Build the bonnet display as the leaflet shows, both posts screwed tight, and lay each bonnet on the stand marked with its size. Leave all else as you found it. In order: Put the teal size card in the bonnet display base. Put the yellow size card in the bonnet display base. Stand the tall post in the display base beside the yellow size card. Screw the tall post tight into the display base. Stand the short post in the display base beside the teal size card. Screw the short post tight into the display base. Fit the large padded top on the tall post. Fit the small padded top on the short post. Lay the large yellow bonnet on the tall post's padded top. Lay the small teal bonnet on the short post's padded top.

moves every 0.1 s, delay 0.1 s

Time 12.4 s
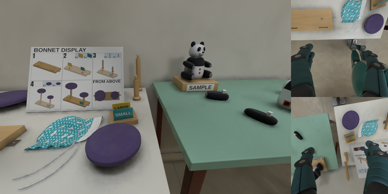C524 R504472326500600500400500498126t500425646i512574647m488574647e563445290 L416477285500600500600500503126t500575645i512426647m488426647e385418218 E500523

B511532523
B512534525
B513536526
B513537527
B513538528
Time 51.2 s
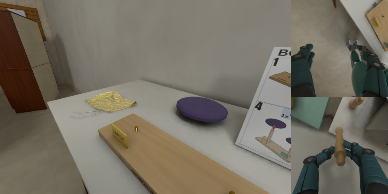C524 R695504276503599512402500521018t500482645i512517646m488518647e639444218 L416477286500600500600500503126t500575645i512426647m488426647e384418218 E500523

R475453515500496500500
R472455517500496501500t500523489
R471457518500496501500
R469458518500495500500
R469461517500495500500
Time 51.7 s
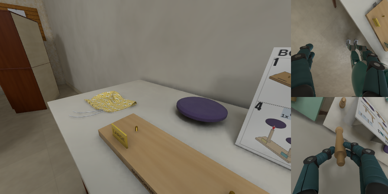C524 R681479285502599512401500513018t500482645i512517646m488517647e638442219 L416478286500600500600500503126t500575645i512426647m488426647e384418218 E500523

R477472512
R487485507500499501500
R491490505500499501500
R491491505500498500500
R491490505e498498506
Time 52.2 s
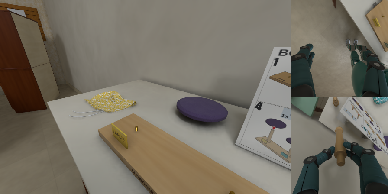C524 R670465290501599512400500508018t500482645i512517646m488517647e638444226 L416477286500600500600500503126t500575645i512426647m488426647e384418218 E500523

R490490505500499500500e498495505
R490490505500499501500e497493505
R490490505500499500500e497491503
R489491506500498500500e496490502
R488489506e495489501
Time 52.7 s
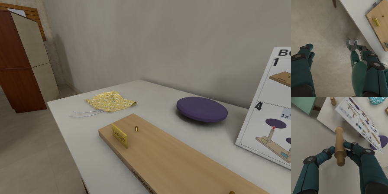C524 R665460293501599512400500506018t500482645i512517646m488517647e637441229 L416478286500600500600500503126t500575645i512426647m488426647e384418218 E500523

R488489506500499501500e495490503
R488488506500499500500e495490504
R488488506500498500500e495490504
R485487508500498500500e494489505
R474479512500497500500e490481507
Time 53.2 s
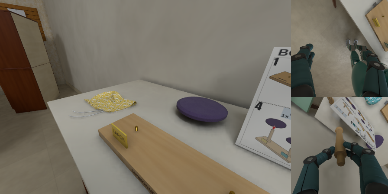C524 R658454296500599512400500503018t500482645i512517646m488517647e634435230 L416477286500600500600500503126t500575645i512426647m488426647e384418218 E500523

R463471517500496500500e485474511
R457469519500496500500e482473513
R456472519500496500500e481475514
R455474519500496500500e480478516
R454476518500495501500e479480515
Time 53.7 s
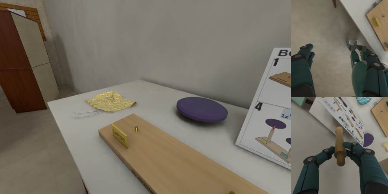C524 R639440304500599512400501496018t500482645i512517646m488517647e626423236 L416478286500600500600500503126t500575645i512426647m488426647e384418218 E500523

R452479518500495501500e478480515
R451482518500496500500
R449486517500496500500
R449490517500496500500
R448493516501496500500
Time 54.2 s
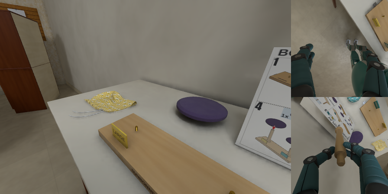C524 R613429314499599511401500488018t500482645i512517646m488517647e615413245 L416477286500600500600500503126t500575645i512426647m488426647e384418218 E500523

R447496515500495501500e479490513
R447500514500495501500e479490513
R447503513500496500500e479492513
R447507512500496500500e481496513
R447511512500496501500e481497513
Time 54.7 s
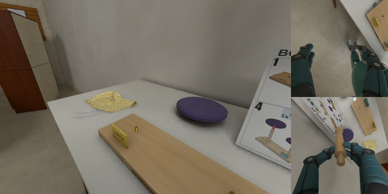C524 R584429321498599512402501480018t500482645i512517646m488517647e603408252 L416478286500600500600500503126t500575645i512426647m488426647e384418218 E500523

R448514511500496501500e481497512
R450517509500496500500e482499513
R450520508501495500500e483500513
R451523508501495501500e483501513
R452525507500496501500e481502514
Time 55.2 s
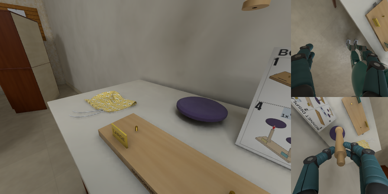C524 R555437326497599512404501472018t500482645i512517646m488517647e592407259 L416477286500600500600500503126t500575645i512426647m488426647e384418218 E500523

R453528506500496500500e480503515
R455530505500496500500e481504513
R456531504500496501500e480505514
R458535504500496501500e480508516
R458535503500495500500e479509515
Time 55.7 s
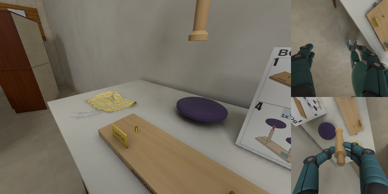C524 R530453329496599511406500465018t500482645i512517646m488517647e581409267 L416478286500600500600500503126t500575645i512426647m488426647e384418218 E500523

R460538502500495500500e480510514
R461539501500496500500e480511513
R464540501501496501500e480512514
R465542501500496501500e478514515
R467543500500496500500
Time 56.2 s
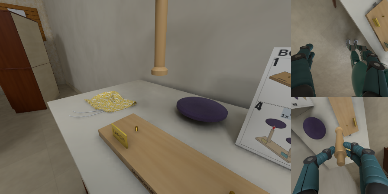C524 R508474329495599511410500457018t500482645i512517646m488517647e569415275 L416477286500600500600500503126t500575645i512426647m488426647e384418218 E500523

R469545500500496500500
R473546500500495500500e481519512
R477545499500496501500e481518511
R485537499501497500500
R492527499501498500500
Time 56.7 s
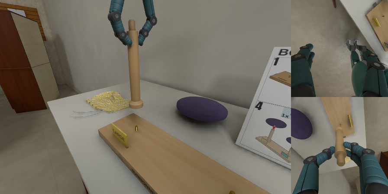C524 R492499328494599510414500450018t500482645i512517646m488517647e557425282 L416477286500600500600500503126t500575645i512426647m488426647e384418218 E500523

R497514500
hold
hold
hold
hold
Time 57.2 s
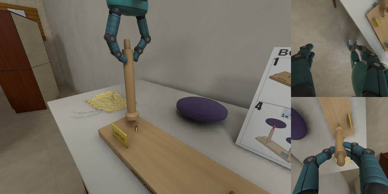C524 R490506328494599511414500448018t500482645i512517646m488517647e555428284 L416477286500600500600500503126t500575645i512426647m488426647e384418218 E500523

R505504494499500501500i500481492
R509508489
R511509488500500501500
R510509489500500501500
R506510493
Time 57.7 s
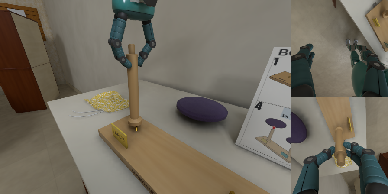C524 R494509324492599510414499448018t500482645i512517646m488517647e559427284 L416477286500600500600500503126t500575645i512426647m488426647e384418218 E500523

R502511498
R500510500
R499509500
R499505500
R500502501
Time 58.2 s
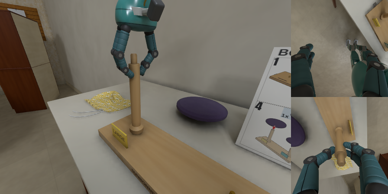C524 R494514323492599510414498448018t500482645i512517646m488518647e561429285 L416477285500600500600500503126t500575645i512426647m488426647e384418218 E500523

hold
hold
R500502502498500498500e494502501
R500502502495500497500e491504502
R500502502494500497500
R500502502494500496500
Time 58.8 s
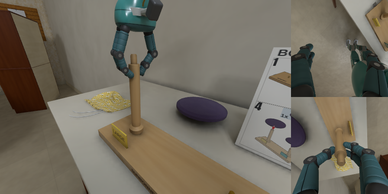C524 R494514323494600506414498448018t500482645i512517646m488518647e559430285 L416477286500600500600500503126t500575645i512426647m488426647e384418218 E500523

R500503502495500497500
R500504502497500498500
R500504501
hold
hold
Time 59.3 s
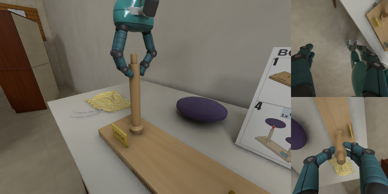C524 R494514323498600500414499448018t500483645i512517646m488517646e556432286 L416477286500600500600500503126t500575645i512426647m488426647e384418218 E500523

R500504501499521500500
R500504500498543500500e493493496
R500504500498551499500e489490494
R500504500498553499500e489491495
R499504500498553500500e490492495
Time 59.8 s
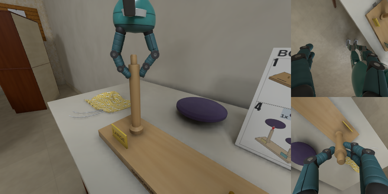C524 R494515323499600500400499505018t500482645i512517646m488517646e554429284 L416478286500600500600500503126t500575645i512426647m488426647e384418218 E500523

R499504501498552500500e494497498
R499504501498552500500t500522490i500481491m500481493e495499499
R499504501498553500500e498502501
R499504501498553499500e499503501
R499504501498553500500e501504502
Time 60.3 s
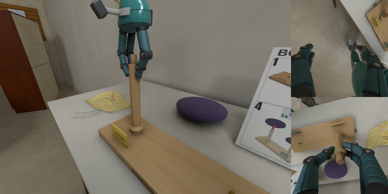C524 R494515322498600500448500585018t500482645i512516646m488517646e551426283 L416477285500600500600500503126t500575645i512426647m488426647e384418218 E500523

R499504501499552500500e500503502
R499504501499552500500e500503502
R499504501498553500500e498502501
R500504502498553500500e499502501
R500504502499552500500i500482492m500483494e497500500
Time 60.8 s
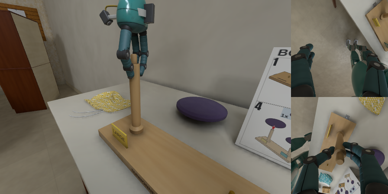C524 R494515323499600499541501591018t500482645i512516646m488517646e551427283 L416477285500600500600500503126t500575645i512426647m488426647e384418218 E500523

R500504502499552500500e499502501
R500504502499553500500e500503502
R500504502499553500500e500502501
R500504502499552500500e496498498
R500504502499549500500e492494495
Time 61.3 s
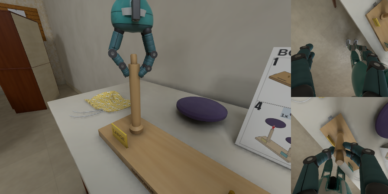C524 R494515323499600499598501518018t500482645i512516646m488517646e550427283 L416477285500600500600500503126t500575645i512426647m488426647e384418218 E500523

R500504502499531500500e491495496
R500504502500512500500e496499499
hold
hold
R500504501500499500500t500518493i500486494m500487496
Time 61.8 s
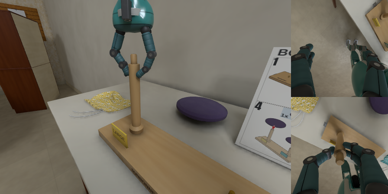C524 R494515323499600499598501481018t500482645i512516646m488517646e547425281 L416477285500600500600500503126t500575645i512426647m488426647e384418218 E500523

R500504501500494500500t500506498i500495498m500495499
R500504501501477501500t500499500i500501500m500501500
R500504501501458501500t500498500i500502500m500502500
R500504501501449500500t500497500i500503500m500503500e509510506
R500502500502448500500t500497500i500503500m500502500e508508505
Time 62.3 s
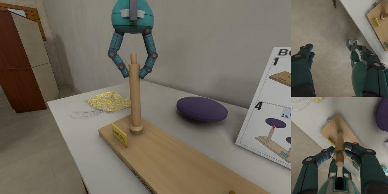C524 R494515323498600499597502523023t500479645i512518646m488520646e550427283 L416477286500600500600500503126t500575645i512426647m488426647e384418218 E500523

R500500499502448501500m500502500
R501500498501448500500e511511506
R501500500501448500500i500502500e508510505
R500500500501448500500t500499500m500501500
R501501500501447500500i500502500m500501500e507510505
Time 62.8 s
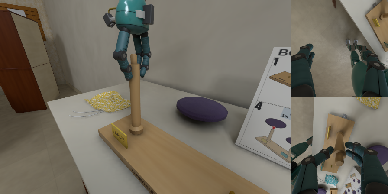C524 R494516323499600500535501594028t500477645i512522646m488522646e555432286 L416477285500600500600500503126t500575645i512426647m488426647e384418218 E500523

R501500499501448500500m500501500
R501500500501448500500m500501500e506510504
R501501500501448500500
R501501500501448500500t500499500e505509503
R501502500500447500500
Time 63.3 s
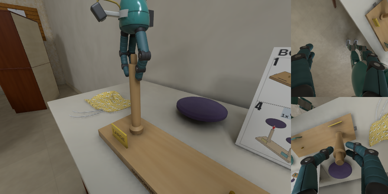C524 R494516322499600500442499581030t500476645i512523646m488523646e559438288 L416477285500600500600500503126t500575645i512426647m488426647e384418218 E500523

R501500500501448500500e504508503
R501501501501448501500
R501500501501448501500e502507503
R501500501501448500500
R500500501501448500500
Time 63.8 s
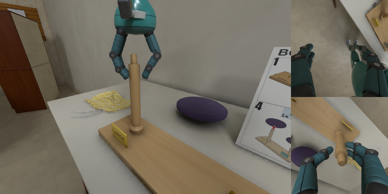C524 R494516323498600499400498497031t500475645i512523646m488523646e561443290 L416477285500600500600500503126t500575645i512426647m488426647e384418218 E500523

R500501501501448500500e502508502
R499500501501448500500
R500500500501448500500
R500501500501448500500e502507502
R500500501501448501500
